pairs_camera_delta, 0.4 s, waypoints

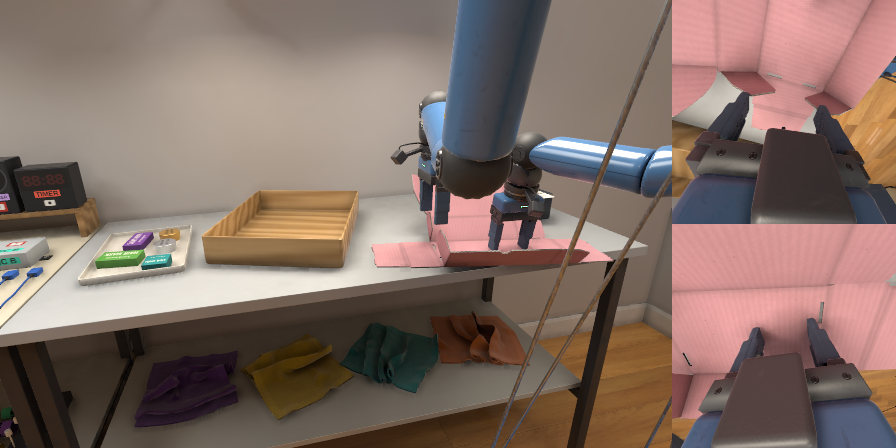R 401 46 915, 1 89 46, 99 -8 12, 63. L 221 -28 895, 4 95 32, 9 31 -94, 94. Base. Camera 1121, -3 -94 -34

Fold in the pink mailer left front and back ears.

R: position x=+3 y=+11 z=+1 rotation rx=-0.3 ry=-0.1 rz=+0.0 grip=+1 | L: position x=+0 y=-4 z=+22 rotation rx=-1.9 ry=+5.1 rz=+1.9 | base forward=+0 left=+0 turn_left=+0.0
